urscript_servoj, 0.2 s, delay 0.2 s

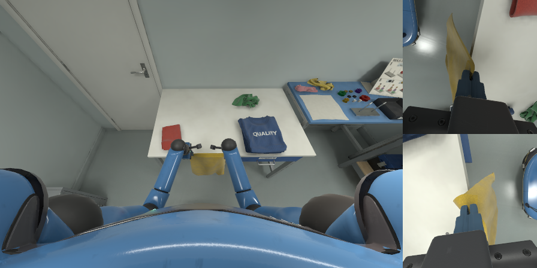R joints -13 -2 101 -11 -87 103, 469 -169 943, 25 -14 -96, -97 -1 -25, 3. L joints -17 -1 99 8 -81 106, 467 68 943, 25 -21 -95, 97 1 25, 4. Torso joints 845. Base. Head 0 57. Camera 97 0 1757, 54 0 -84, 0 -100 0
servoj([-0.2270, -0.0322, 1.7549, -0.1943, -1.5102, 1.7980]) # right
rq_move(247) # right
servoj([-0.2921, -0.0209, 1.7329, 0.1325, -1.4115, 1.8421]) # left
rq_move(245) # left
set_torso([0.845])
set_base([0.000, 0.000, 0.0000])
set_head([-0.0003, 0.9992])

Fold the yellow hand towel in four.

servoj([-0.2257, -0.0292, 1.7515, -0.1932, -1.5132, 1.7967]) # right
rq_move(255) # right
servoj([-0.2915, -0.0176, 1.7293, 0.1332, -1.4153, 1.8423]) # left
rq_move(252) # left
set_base([0.048, 0.001, 0.0011])
set_head([0.0025, 1.0000])
